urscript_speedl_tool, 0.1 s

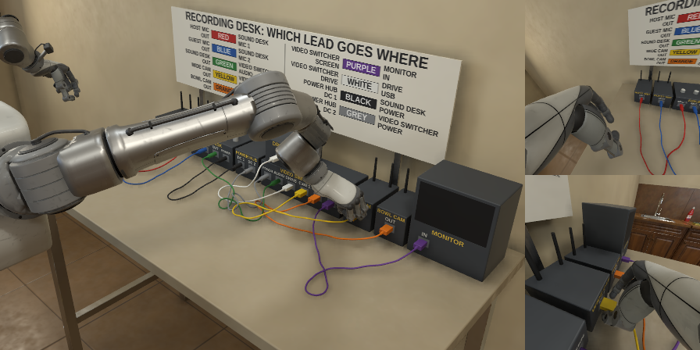R 232 699 1156, 31 89 34, 75 -1 -67, 14, tips 15 29 134, 16 72 135, 7 47 74, -11 45 66. L -564 517 1523, 42 91 -2, -5 0 -100, 7, tips 17 -34 122, 18 -68 123, 7 -47 80, -11 -43 71. Base. Camera 1609, 0 45 89, 100 0 0

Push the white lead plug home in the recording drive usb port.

speedl(in_tool([-0.003, -0.001, -0.003, 0.00, 0.00, 0.00]), a=5) # right
rq_move(220) # right
set_thumb([0.000, 0.000, 0.000]) # right
set_index([0.000, 0.000, 0.000]) # right
set_middle([0.000, 0.000, 0.000]) # right
set_ring([0.000, -0.008, 0.009]) # right
speedl(in_tool([0.000, 0.000, 0.000, 0.00, 0.00, 0.00]), a=5) # left
rq_move(238) # left
set_thumb([0.000, 0.000, 0.000]) # left
set_index([0.000, 0.000, 0.000]) # left
set_middle([0.000, 0.000, 0.000]) # left
set_ring([0.000, 0.000, 0.000]) # left
set_base([0.000, 0.000, 0.00])
